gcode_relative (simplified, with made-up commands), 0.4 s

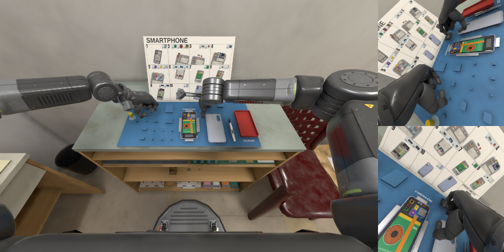R 528 -62 42, 1 0 -100, 100 -3 1, 24, tips 16 20 107, 16 74 107, 7 43 74, -9 41 65, -21 39 59. L 495 179 53, 0 0 -100, -71 71 -1, 6, tips 18 -32 106, 18 -63 108, 6 -43 74, -10 -40 66, -22 -39 60. Base. Head 0 50. Camera 90 1 495, 61 0 -79, 0 -100 0

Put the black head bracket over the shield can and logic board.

T1 G91 G1 X44.9 Y-21.2 Z-13.3 A0.0 B0.0 C0.0 S23.8
T1 M100 (ring) 0.0 0.0 0.9
T2 G91 G1 X0.0 Y0.0 Z0.0 A0.0 B0.0 C0.0 S6.1
